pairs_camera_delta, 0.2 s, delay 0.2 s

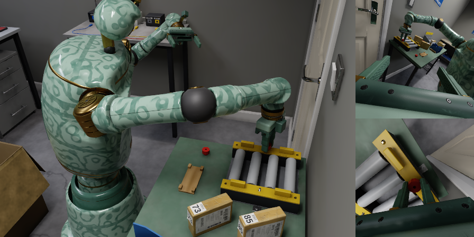R 301 90 1073, 5 83 56, 65 -45 61, 26. L 38 -326 1409, 28 66 -70, -94 6 -32, 110. Base. Camera 760, -4 -83 -56

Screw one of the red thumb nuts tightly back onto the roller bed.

R: position x=+0 y=+0 z=+1 rotation rx=+2.8 ry=+46.0 rz=+30.9 grip=-26 | L: position x=+1 y=+0 z=+0 | base forward=+0 left=+0 turn_left=+0.0
